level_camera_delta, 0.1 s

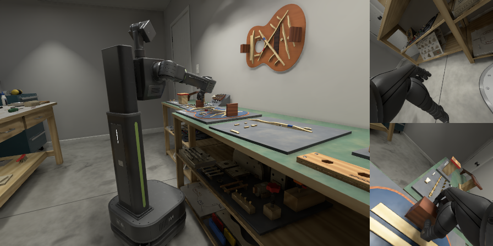R 126 177 1626, -1 100 -1, -38 1 92, 22, tips 13 15 90, 13 64 91, 6 36 63, -8 34 55, -18 33 50. L -445 600 1436, 0 100 7, -45 7 -89, 81, tips 13 10 103, 18 -89 104, 3 -90 105, -11 -90 102, -24 -88 86. Base. Camera 1035, -1 22 98, 100 5 0

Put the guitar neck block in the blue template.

R500496500500500500501t500500500i500500500m500500501r500500500l500500500 L500500500 B500500500
